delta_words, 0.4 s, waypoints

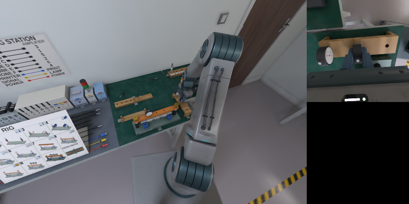R 216 693 575, 0 100 0, 37 0 -93, 18. Base. Head -9 52. Camera 773, 0 78 62, 100 0 0

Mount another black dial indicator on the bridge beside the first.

R up 53 close 18 B500500500 E501500
